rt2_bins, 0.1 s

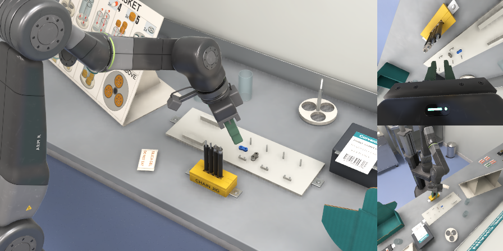R 411 -396 124, 5 -35 -94, 90 43 -11, 19. Camera -609 -530 1062, 73 17 -66, 20 -98 -3

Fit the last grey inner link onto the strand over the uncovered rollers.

0 130 127 126 133 116 106 211
